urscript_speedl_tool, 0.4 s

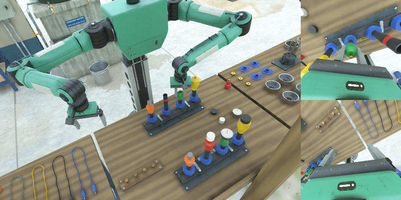R -331 662 509, 1 100 0, -100 1 -7, 108. L 88 812 802, 0 100 0, -100 0 6, 35. Base. Camera 983, -8 72 69, 99 11 0

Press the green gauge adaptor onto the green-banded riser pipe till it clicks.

speedl(in_tool([0.004, -0.001, 0.002, 0.00, 0.00, 0.00]), a=5) # right
rq_move(4) # right
speedl(in_tool([0.001, -0.001, -0.044, 0.02, 0.01, 0.00]), a=5) # left
rq_move(135) # left
set_base([0.000, 0.000, 0.000])
